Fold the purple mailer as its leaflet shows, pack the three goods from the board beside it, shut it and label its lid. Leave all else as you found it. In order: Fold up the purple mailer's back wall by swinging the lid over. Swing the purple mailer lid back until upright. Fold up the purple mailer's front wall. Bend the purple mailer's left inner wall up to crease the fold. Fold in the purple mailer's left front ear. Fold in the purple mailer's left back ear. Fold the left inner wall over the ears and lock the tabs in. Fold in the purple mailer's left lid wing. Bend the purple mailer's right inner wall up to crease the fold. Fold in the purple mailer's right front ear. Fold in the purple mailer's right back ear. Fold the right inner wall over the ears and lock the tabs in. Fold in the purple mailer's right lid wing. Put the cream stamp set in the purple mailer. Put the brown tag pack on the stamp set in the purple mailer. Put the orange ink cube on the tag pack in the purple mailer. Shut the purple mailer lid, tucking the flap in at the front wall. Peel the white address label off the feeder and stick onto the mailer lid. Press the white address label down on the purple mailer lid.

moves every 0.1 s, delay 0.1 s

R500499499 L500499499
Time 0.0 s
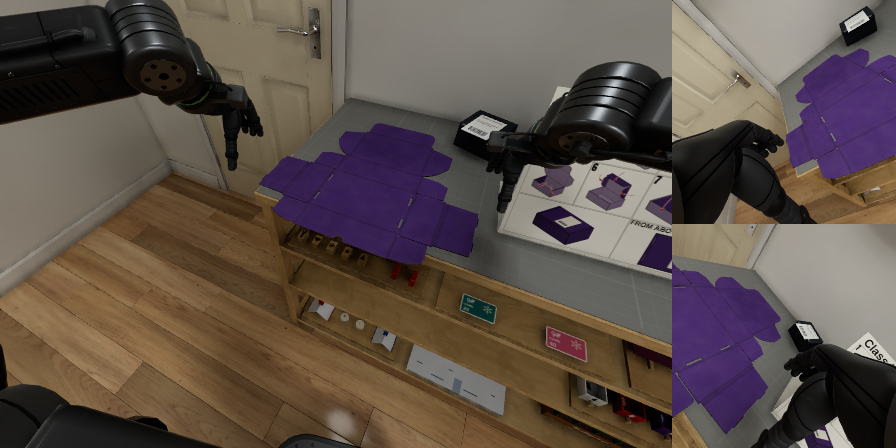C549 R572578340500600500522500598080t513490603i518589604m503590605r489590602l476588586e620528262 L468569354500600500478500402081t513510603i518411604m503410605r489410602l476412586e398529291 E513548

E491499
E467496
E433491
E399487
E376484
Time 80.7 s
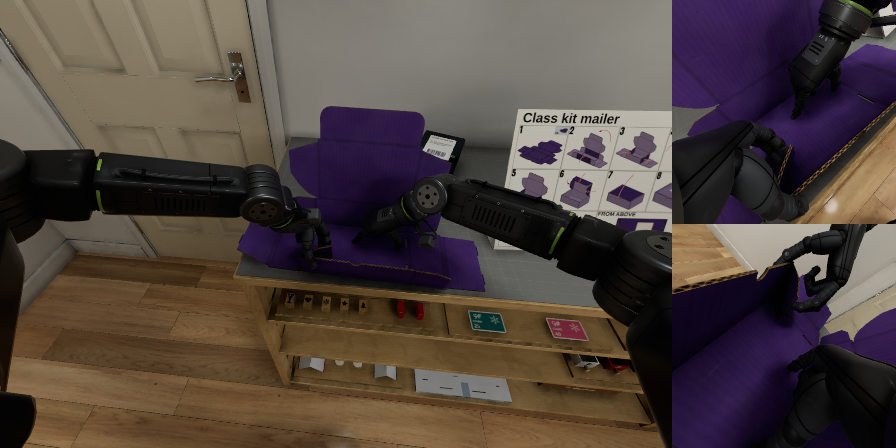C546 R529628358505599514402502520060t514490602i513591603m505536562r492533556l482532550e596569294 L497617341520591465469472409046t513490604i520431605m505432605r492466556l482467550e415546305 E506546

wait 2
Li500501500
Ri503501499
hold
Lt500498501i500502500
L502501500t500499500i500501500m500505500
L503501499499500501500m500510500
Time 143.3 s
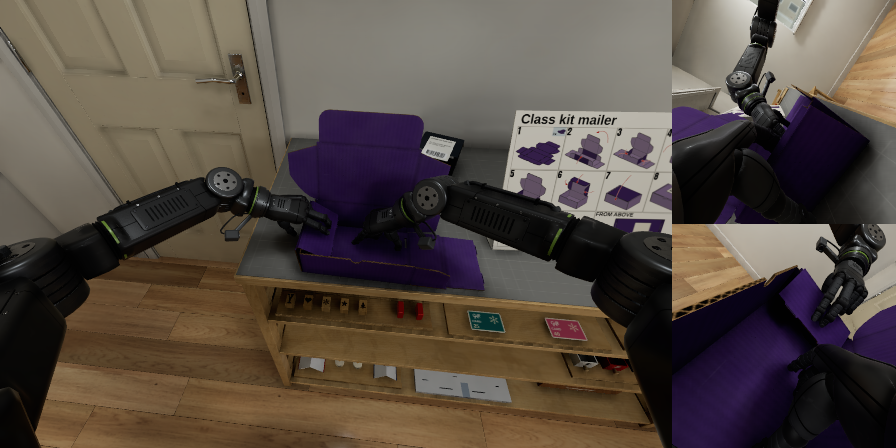C546 R529629358505599514402502520060t512491602i513591603m505536562r492533556l482532550e596570295 L491619360541588522409538520073t512504605i520419606m505417605r492467553l482467550e411577299 E506546

Li500502500
Li500502500
Li500502501r500502506
hold
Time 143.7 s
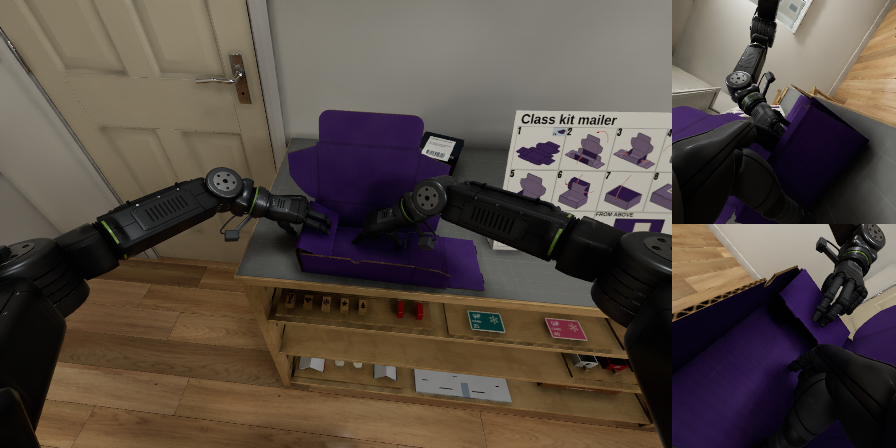C546 R529629358505599514402502520060t512491602i513591603m505536562r492533556l482532550e596570295 L491619360541588522409538520074t512504605i520418605m505417605r492467554l482467550e411577299 E506546

Li500502501
Ri503500500
hold
hold
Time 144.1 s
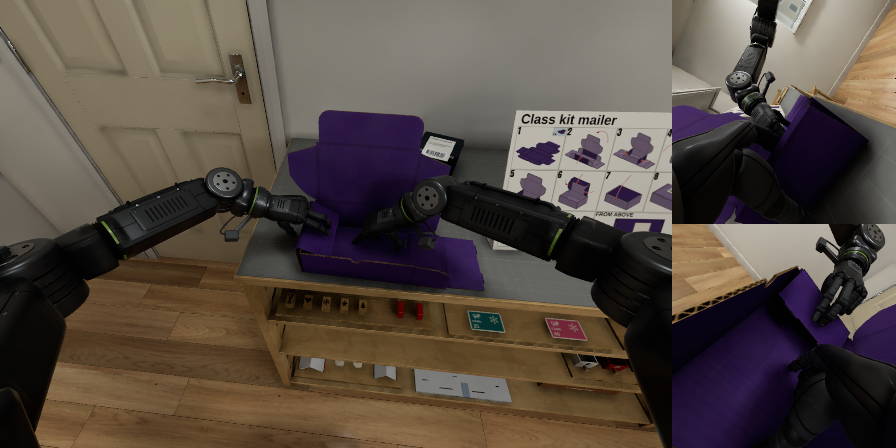C546 R529629358505599514402502520060t512491602i513591603m505536562r492533556l482532550e596570295 L491619360541588522409538520074t512504605i520417606m505417605r492467555l482467550e411577299 E506546

Li500502500
hold
Ri503500500
hold
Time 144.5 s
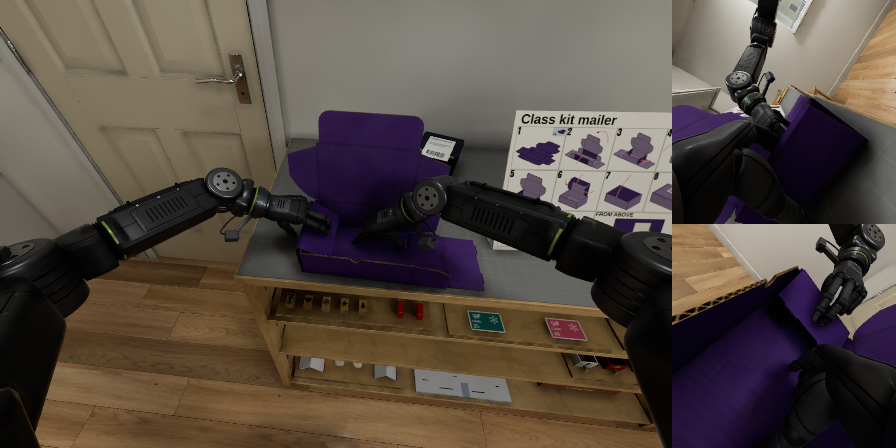C546 R529629358505599514402502520060t512491602i513591603m505536562r492533556l482532550e596570295 L491619360541588522409538520074t512504605i520417606m505417605r492467555l482467550e411577299 E506546

Lr499502505
Li499501500
hold
Ri503500500
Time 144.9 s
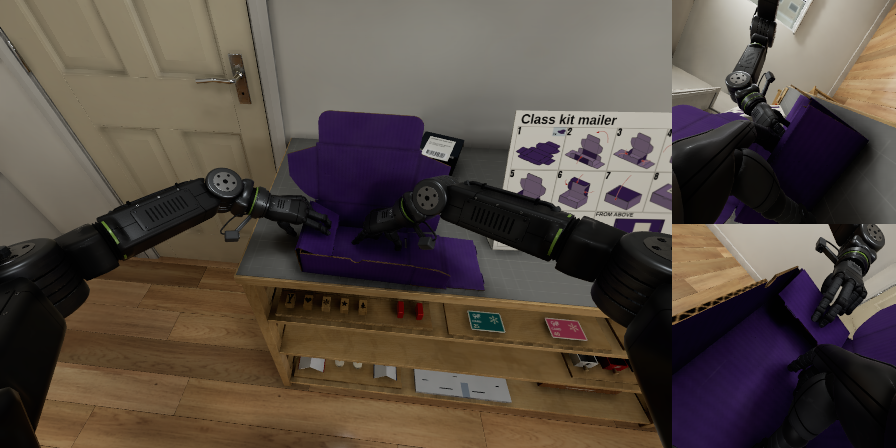C546 R529629358505599514402502520060t512491602i513591603m505536562r492533556l482532550e596570295 L491619360541588522409538519074t512504605i520417605m505417605r491467555l482467550e411577299 E506546

Li500502500r500502504
hold
Lr501502504
hold
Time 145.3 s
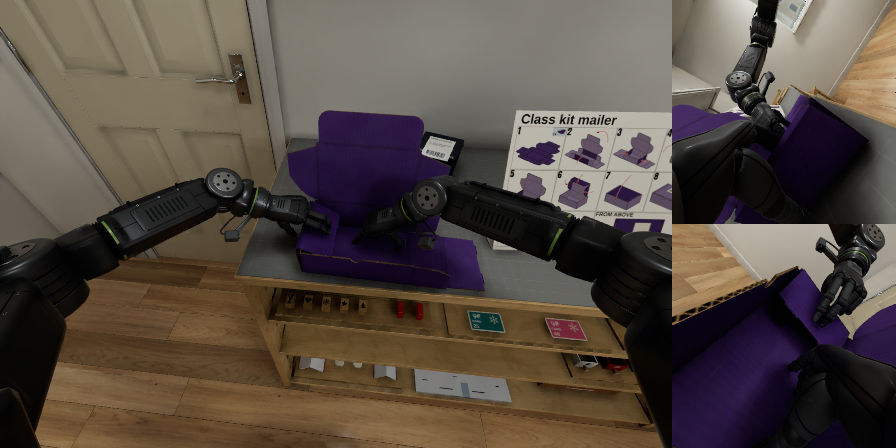C546 R529629358505599514402502520060t512491602i513591603m505536562r492533556l482532550e596570295 L491619360541588522409538519075t512504605i519416605m505417605r491467555l482467550e411577299 E506546

Ri503500500 Li500503501
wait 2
Li501503501
Ri504501499
Ri504501499
hold
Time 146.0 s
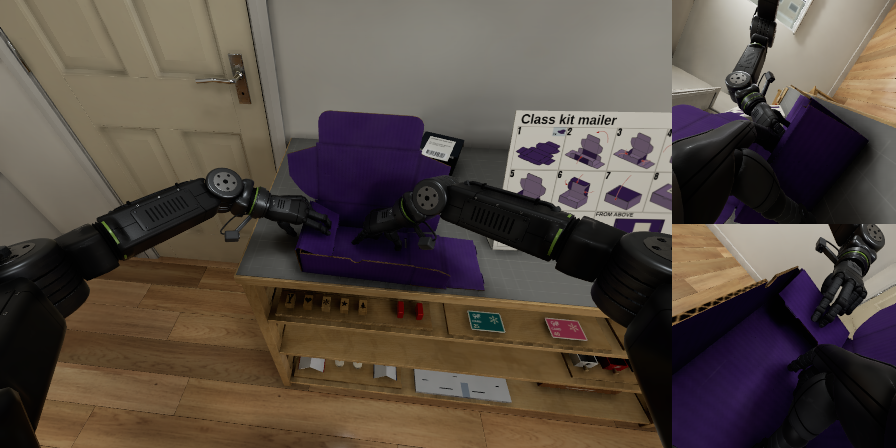C546 R529629358505599514402502520060t512491602i513591603m505536562r492533556l482532550e596570295 L491619360541588522409538520075t512504605i520417605m505417605r492467555l482467550e411577299 E506546

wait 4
Ri503500500
hold
Lr500502503
Li500503500
hold
Lt500496500i500501500m500505500r500500502
L501518500497500502500i500499500r500500501
L501517500498500503500t500496500m500505500r500500501
L501517500t500496500m501500500r500501502
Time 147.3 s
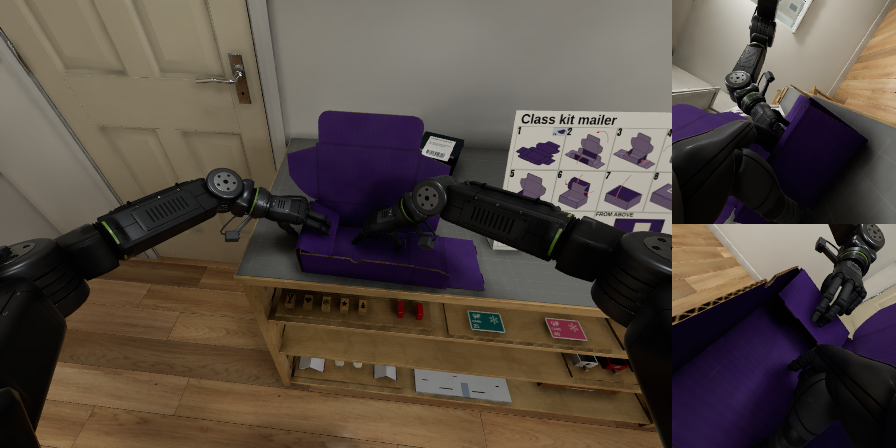C546 R529629358505599514402502520060t512491602i513591603m505536562r492533556l482532550e596570295 L491619360541589522409537519070t512501605i520416605m505420605r491465553l482467550e411577299 E506546

L501517500498500503500t500496500
L501516500498499503500t500496500
L501516500498499503500t500496499
L501516500498499503500t500496499
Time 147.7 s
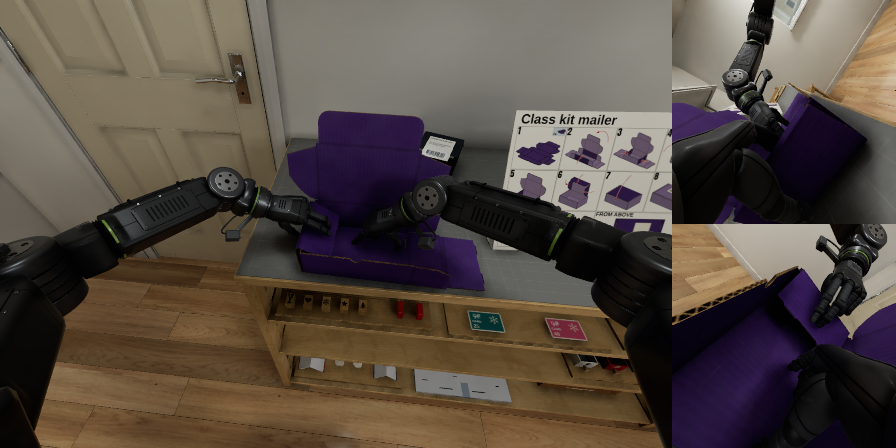C546 R529629358505599514402502520060t512491602i513591603m505536562r492533556l482532550e596570295 L491620360538589523408535519066t513496605i520416605m506420605r491464552l482467550e411577299 E506546

L501516500498500503500t500496500
Ri502500499 L501516500498500503500t500494500m500501500
L501516500498500503500
L501516500498499503500t500495500
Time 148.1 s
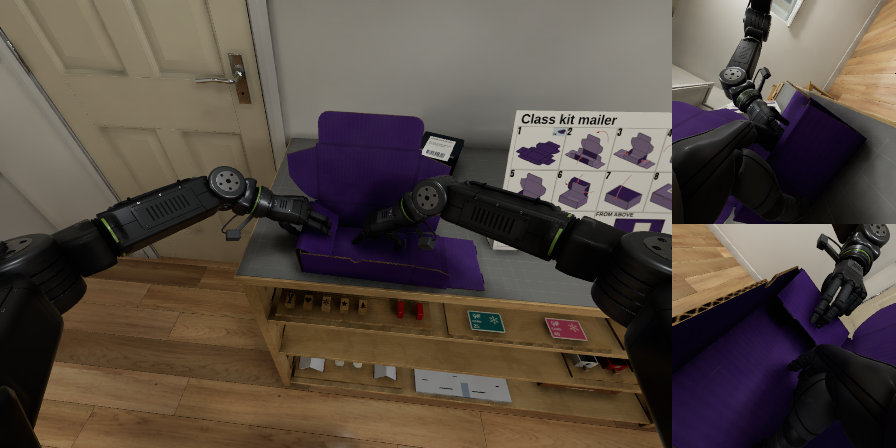C546 R529629358505599514402502520060t512491602i513591603m505536562r492533556l482532550e596570295 L491620360536590523407532518060t513490604i520416605m506420605r491464552l482467550e411576299 E506546

L501515500498499503500
L501515500498499503500t500497500
L500515500498500504500t500497500
hold
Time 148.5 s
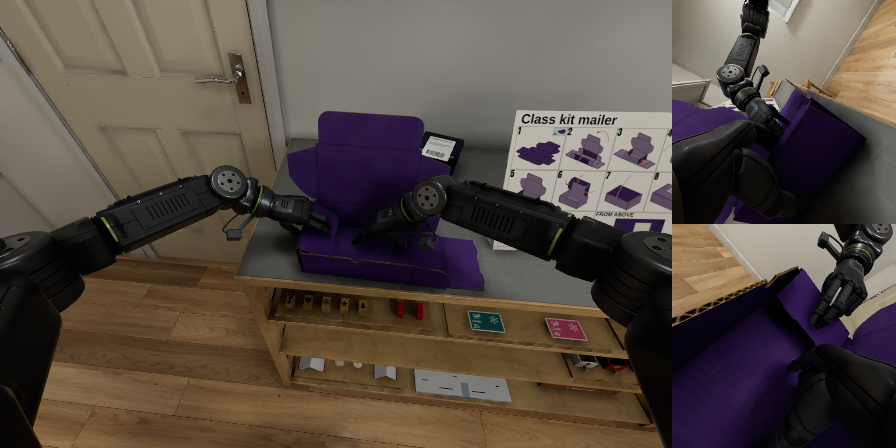C546 R529629358505599514402502520060t512491602i513591603m505536562r492533556l482532550e596569295 L491620360533591524406530517055t513486604i520416605m506420605r491464552l482467550e411575300 E506546

L500515500498499503500t500498500
L501515500498499503500t500498500e502499502
L500515500498499503500
L500515500498500503500t500498500
